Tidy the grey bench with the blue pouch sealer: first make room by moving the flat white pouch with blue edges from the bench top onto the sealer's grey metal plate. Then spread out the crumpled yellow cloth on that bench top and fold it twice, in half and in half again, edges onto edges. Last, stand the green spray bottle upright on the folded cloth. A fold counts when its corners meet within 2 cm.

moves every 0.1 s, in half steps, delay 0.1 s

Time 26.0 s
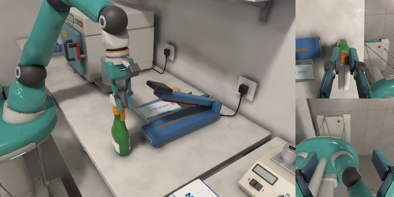C530 R353556356500600500417500445096e294518391 L487591399509598484411501454015e433526461

L499502498501500502510
L499502498501500502528
L500500500
L501496504501500502524
L493500515505500504500
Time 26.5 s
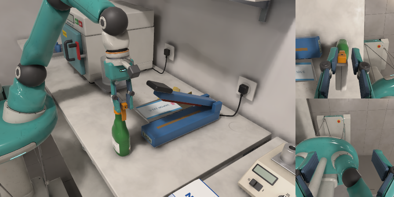C530 R353556356500600500417500445096e294518391 L487591399509598485411501454039e433526460

L484510526509500506503
L480516537513500508500
L476518542516500508500
L478518541516500508500
L482514533513500508500
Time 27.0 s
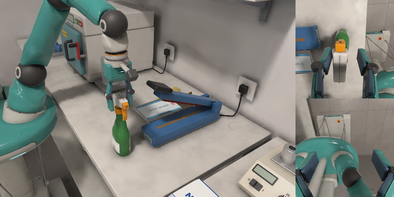C530 R353556356500600500417500445096e294518391 L482595407503600495411500454048e432525462

L490506520
L496500508503500500503
L500498500500500500503
L499498498500500500503
L500498500
